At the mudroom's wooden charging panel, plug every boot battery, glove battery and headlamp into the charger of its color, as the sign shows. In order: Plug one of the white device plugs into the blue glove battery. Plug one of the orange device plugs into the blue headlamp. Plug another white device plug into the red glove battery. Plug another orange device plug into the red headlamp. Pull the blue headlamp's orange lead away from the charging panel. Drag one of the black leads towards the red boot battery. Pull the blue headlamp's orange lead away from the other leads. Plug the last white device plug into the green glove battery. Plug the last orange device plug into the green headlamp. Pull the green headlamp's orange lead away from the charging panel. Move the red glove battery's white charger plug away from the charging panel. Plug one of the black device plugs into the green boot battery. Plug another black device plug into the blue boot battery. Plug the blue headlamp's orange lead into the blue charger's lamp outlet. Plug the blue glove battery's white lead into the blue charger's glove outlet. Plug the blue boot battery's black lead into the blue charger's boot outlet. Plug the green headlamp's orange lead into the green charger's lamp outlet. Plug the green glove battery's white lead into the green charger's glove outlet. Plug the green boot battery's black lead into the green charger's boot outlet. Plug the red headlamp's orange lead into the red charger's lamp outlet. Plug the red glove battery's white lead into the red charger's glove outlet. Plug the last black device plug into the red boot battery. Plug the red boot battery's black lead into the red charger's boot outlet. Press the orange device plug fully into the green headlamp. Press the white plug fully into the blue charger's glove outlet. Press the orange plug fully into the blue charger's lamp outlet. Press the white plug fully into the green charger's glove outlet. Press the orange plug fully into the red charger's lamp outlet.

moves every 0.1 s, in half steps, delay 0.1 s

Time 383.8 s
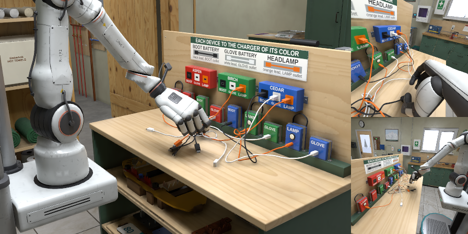C517 R515623597530589534576500435015t524541655i525593656m509562605r486557594l470556585e421495538

R490532491500496500500
R497510498
hold
R500498500499500502500
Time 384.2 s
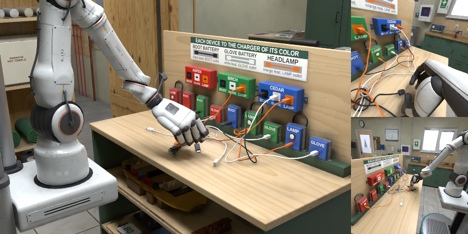C517 R514627597529589535577500436015t524541655i525593656m509562605r486557594l470556585e422495539

hold
hold
R512488503504488501500t500501500i500499500
R525476510509476501500
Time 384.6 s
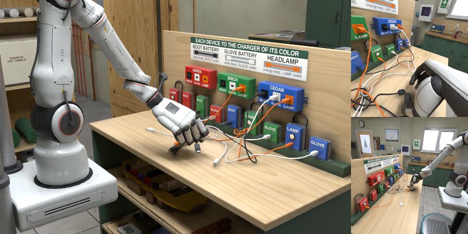C517 R515626597527589536579501439015t524541655i525593656m509562605r486557594l470556585e422495538

R532466510509472501500
R533462512510470499500
R533462512508468498500
R533464512507466497500
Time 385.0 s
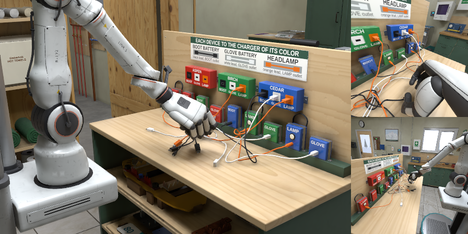C517 R521619601517587547591505458014t524542655i525592656m509562605r486557594l470556585e418494533

R533462515506466494500
R532460514506466494500
R531462511503466495500
R533462512502466494500
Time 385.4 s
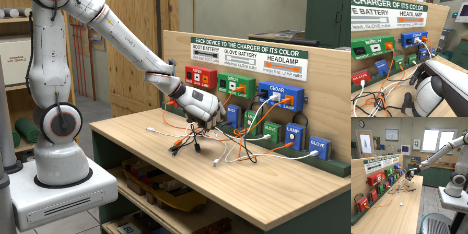C517 R527612604506585553599503484014t524542655i525592656m509562605r486557594l470556585e419494533

R535462512503466492500
R539460507503464492500
R541464496501464491500
R537474484498464492500
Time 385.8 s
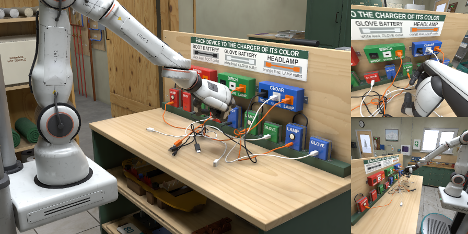C517 R535605606496585553599499511014t524542655i525592656m509562605r486557594l470556585e425495534

R530488470498464496500
R518504459498464499500
R501518460497464501500
R489522466496464502500
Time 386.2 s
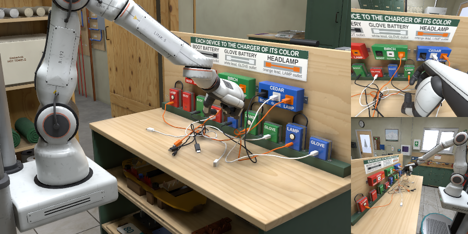C517 R538606598483586548593498538014t524542655i525592656m509562605r486557594l470556585e435497535

R483524472498464503500
R481522475499462504500
R480522477499462504500
R480522479499464504500
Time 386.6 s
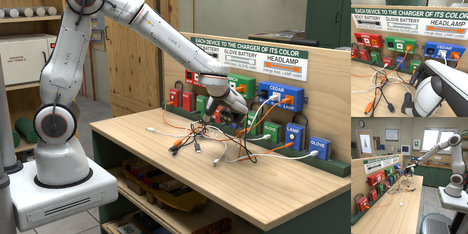C517 R533611592468586540578500562014t524542655i525592656m509562605r486557594l470556585e445500534

R479522481501464503500
R481520482501462503500
R481520482501462503500
R481520482501464503500
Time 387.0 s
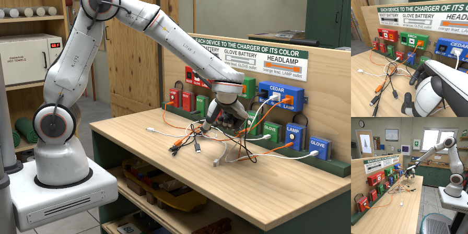C517 R529615588457586529558501581014t524542655i525592656m509562605r486557594l470556585e455504534

R482520483501462503500
R485518483502462504500
R489520481503462502500
R493520478502464501500
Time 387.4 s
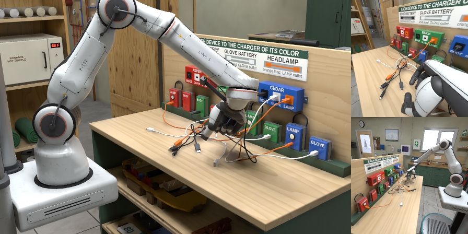C517 R525620583449585517533501595014t524542655i525592656m509562605r486557594l470556585e465510534

R500516478502464501500
R506514480501464498500
R512512482502464497500
R516508484503462495500
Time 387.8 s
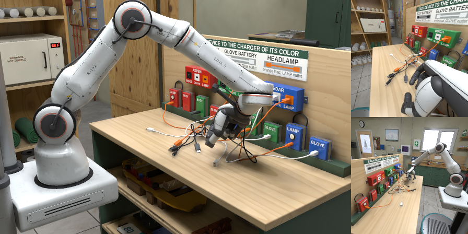C517 R526623578448585504506499600014t524542655i525592656m509562605r486557594l470556585e474517535

R518506483502462494500
R519504486500464493500
R519504489500464493500
R519504489500464493500
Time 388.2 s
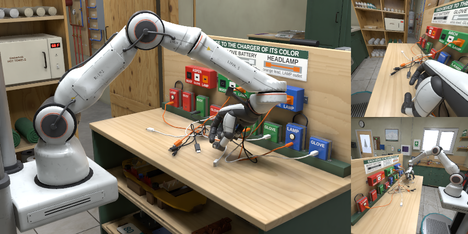C517 R531625574453588491478498597014t524542655i525592656m509562605r486557594l470556585e481524538

R518504488499464494500
R518502488499466494500
R510502492499478497500
hold
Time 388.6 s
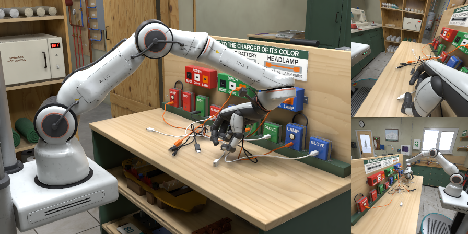C517 R535626571460590481456499590014t524542655i525592656m509562605r486557594l470556585e486530542

hold
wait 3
R497498501
R496498502
hold
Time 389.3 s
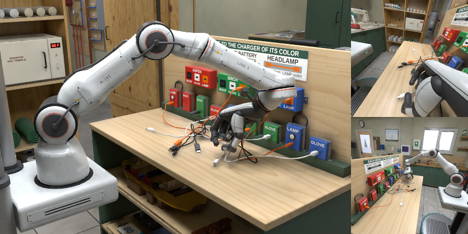C517 R535626572460589481456500590014t524542655i525592656m509562605r486557594l470556585e486530542

hold
hold
R499506487508496503500
R498514474514494507500
R497522464519492511500
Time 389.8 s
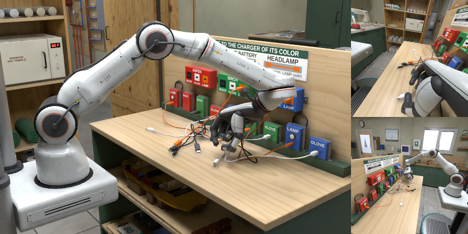C517 R535627570459590483454496589014t524542655i525592656m509562605r486557594l470556585e487532540

R497524464519492511500
R498526474515494510500
R497528483512496508500
R497528493
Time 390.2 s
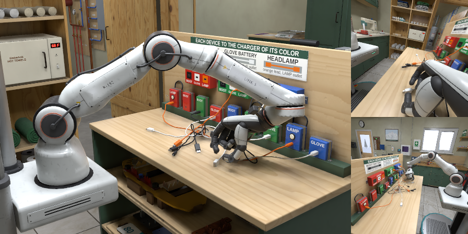C517 R535632565453588493451481585014t524542655i525592656m509562605r486557594l470556585e492540537

R497526498
R492516502
R488504504
R484500506i499500502l500499500
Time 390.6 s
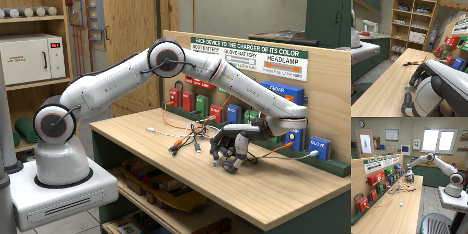C517 R534637564452588494451479584013t524542655i525591655m509562605r486557594l470556585e493541537

R481500507
R481504507
R484510506
R487512505497500501500i499502503
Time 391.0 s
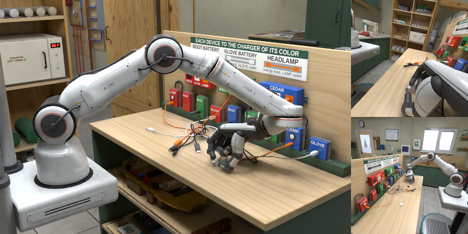C517 R531637566452588494451479584012t524542655i525590655m509562605r486557594l470555585e492538537

R491508503494500498500i499502503
R493496503491500496500
R496476507488500492500i500499499l500501500
R507468529482500488500
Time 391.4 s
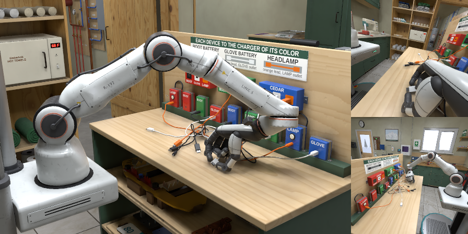C517 R529637566454588490450484585013t524542655i524592658m509562605r486557594l470555585e489535539

R521470551477500487500
R518482541485500490500
R505494513
hold
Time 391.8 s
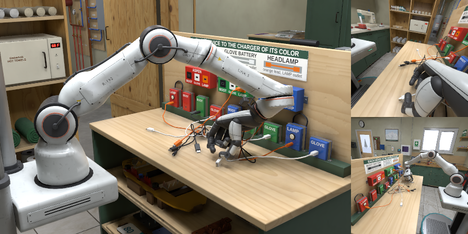C517 R533633573460589479450498586013t524542655i524592657m509562605r486557594l469556585e487533544

R497498498500500500500
hold
hold
R497498501493510496500
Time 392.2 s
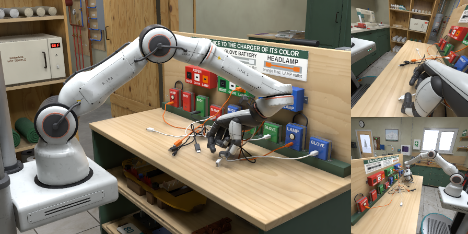C517 R533633573460589479450498586013t524542655i524592657m509562605r486557594l469556585e487533544

R496496502487520494500
R493494503486522493500
R493494503486522493500
R495496504486524493500
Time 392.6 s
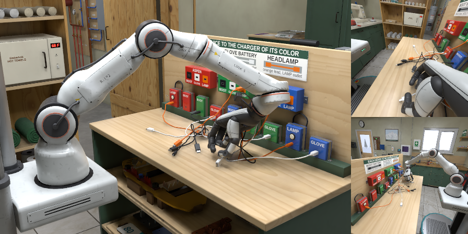C517 R533632574461589476462508592013t524542655i524592657m509562605r486557594l469556585e483527543

R495500504486522493500
R496508502486518495500
R497512501491514496500
R498520499495508497500
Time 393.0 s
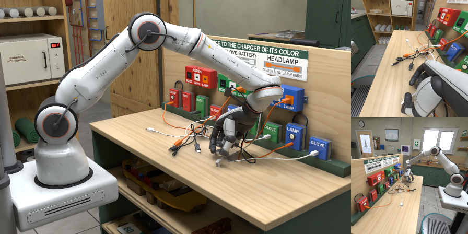C517 R532633574460587473477519595013t524542655i524592657m509562605r486557594l469556585e480524543

R499522497
R504516498
R509504494
R513502492
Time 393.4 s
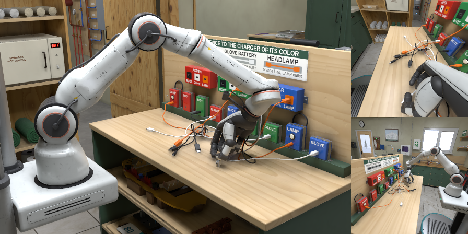C517 R533637574461588472479521596013t526543654i524592657m509562605r486557594l469556585e481525543

R513502492t498499501
R511508491
R510512492t497498502
R506512494503500502500
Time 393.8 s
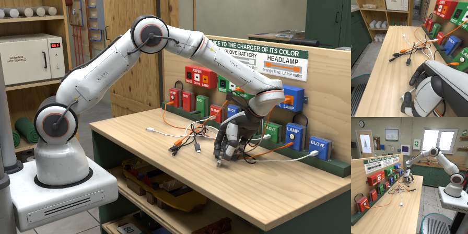C517 R536637572461588472479521596013t525542653i524592657m509562605r486557594l469556585e483527543

R503508495505500503500
R501494496508500503500
R502482494512500503500t499500502l501499500
R510478485518500502500t500500501
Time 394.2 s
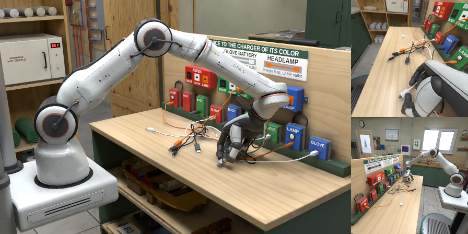C517 R537637572460588476479517596014t523541655i524592657m509562605r486557594l469556585e484528541

R520480475521500505500t501501499
R522484471520500506500
R521488473520500506500l500501500
R512492482
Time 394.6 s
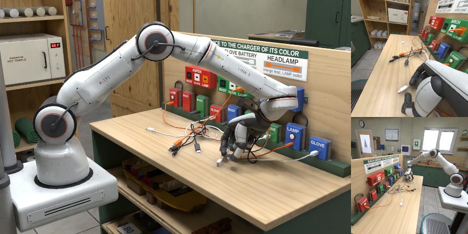C517 R541633568457590489478502598013t524542655i524592657m509562605r486557594l470555585e488532536

Rl500501499
hold
hold
Rl500499500
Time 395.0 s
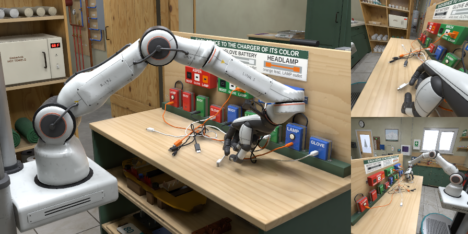C517 R542633566456590492478499598013t524542655i524592657m509562605r486557594l470556584e489533535

hold
R498498499502498501500t500502500i500498499
R492498497508488503500t501503499i501496498m500500499r500500499
R486498495516476506500t500501500i500498500m499500500r499500500
R482498495517470507500t500503499i500497499m500500499r500500499l501500499
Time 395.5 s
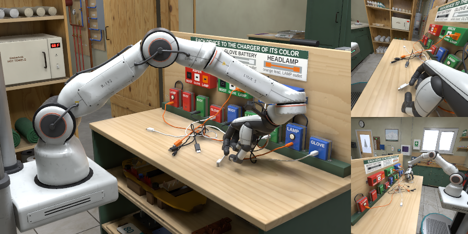C517 R541632566455589493470492595010t524544654i525589656m509562605r486557593l469555584e490536535

R480500494517468507500t500500501i500500501m500500501r500500501l501500500
R482504495516472508500
R486514495512480508500
R491524496506488506500t500499500
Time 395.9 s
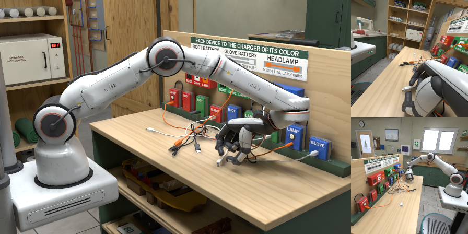C517 R538634565453588494452480586009t524544655i525589657m509561605r486557594l470555584e494542537

R494528498
R491518503
R487506505
R481504507i499503502
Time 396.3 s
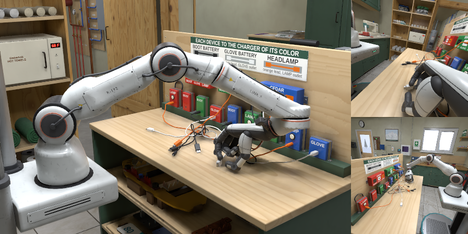C517 R537637565452587494451479584009t524544655i526586654m509561605r486557594l470555584e495544537

R479504505
R482508505i498505503
R485510504
R491510503i498506505
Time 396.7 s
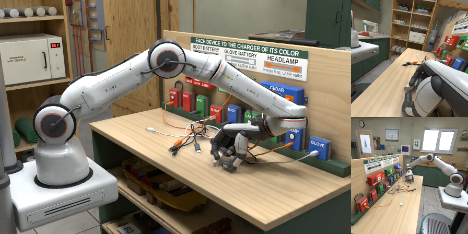C517 R534637566452587494451479584008t524544655i526586653m509561605r486557594l470555584e494542537

Ri498507506
Ri498508506
Ri497509507
Ri497510507
Ri497511508
Ri497512508
R491502503
R491494506497500498500t500498500i497515507
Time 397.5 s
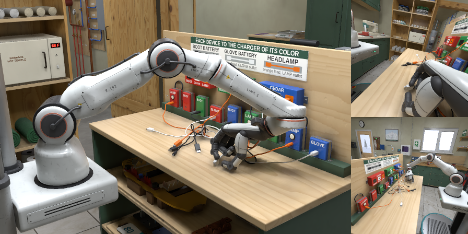C517 R534637566452587494451478584009t524544655i525587655m509561605r486557594l470555584e494542537

R502492526486500493500t500495500i497516505
R511492544477500487500i498513502
R511498537474500485500i499506500
R500506514478500485500i500501499
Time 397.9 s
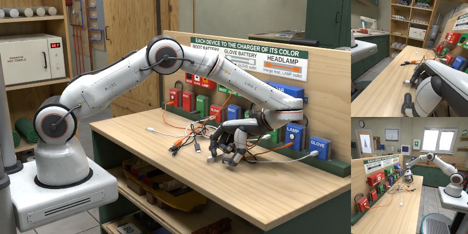C517 R536636572457589485450490586022t524539655i522604661m509561606r486557594l470555584e491539543

R493508503487500491500i500498499
R489508502i500498499
R487502505i501493498
R481498507i501493498
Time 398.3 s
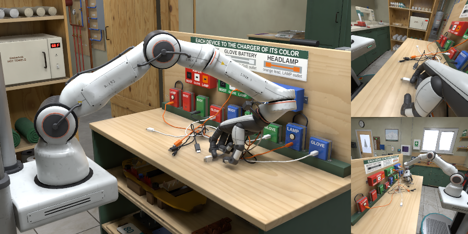C517 R535637573461589477450500586021t524539655i523601658m509562606r486557594l470555584e489536544

R481498507i501495498
R481498507
R483496508
R481496507
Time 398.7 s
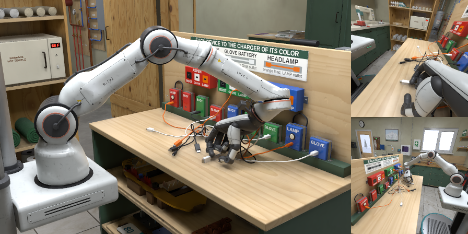C517 R532637574461589477450500586018t524539655i524595656m509561606r486557594l470555584e487533545

R481496507
R488494504
R509486490502500501500
R529478479503500502500
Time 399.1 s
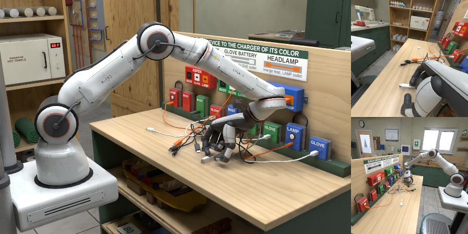C517 R529636575461589477450500586018t524539655i524595656m509561606r486557594l470555584e486531545

R524482482503500502500
hold
hold
hold
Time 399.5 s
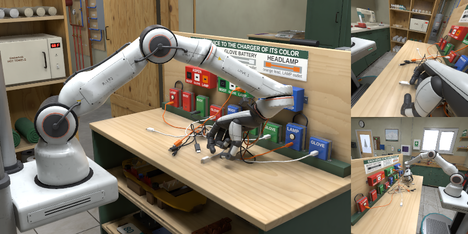C517 R533633573460589479450498586018t524539655i524595656m509561606r486557594l470555584e488533544

hold
R483504508500492500500t500503500i500497500
R466508518500484500500t500500499i500498499m500500499r500500499
R457512524500484500500t500499500i500498500m500501500
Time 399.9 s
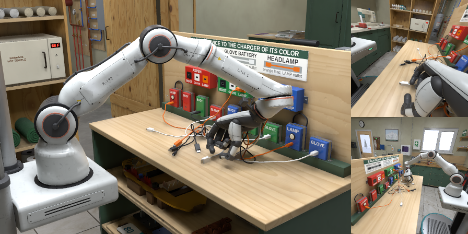C517 R531634574461589477446498584016t524540655i524593656m509561605r486557594l470555584e487532546

R461512519500486500500t500499500
R476516510t500503499i500497499m500500498r500500498l500501499
R491522503t500501500i500499500m500500501r500500501l500501500
R497522501t500503499i500497499m500500499r500500499l500500499
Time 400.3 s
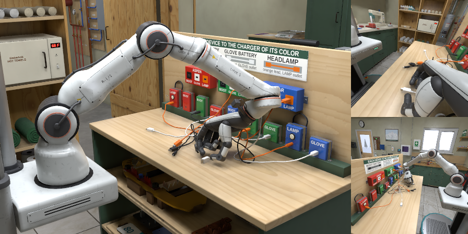C517 R525638577463589474439498580015t524541654i525591656m509562604r486557593l470556584e485532548

R498516499t500501501i500500501m500500501r500500501l500500501
R500508500501500498500t500501500i500498500
Rt500504500i501496499m500500497r500501497l501500497
Rt499506499i501493498m500500495r500500496
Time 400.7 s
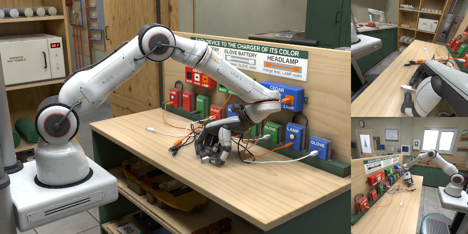C517 R525640577464590474439498580012t526542653i525590656m509562605r486557593l470556584e486532549

Rt499507499r500500496l501501496
Ri501496499m500500495r500500496l501501496
R496502499t499504500i501497499m500500496r500500496
Rt499504500i500497500m500500496r500501496l500501497
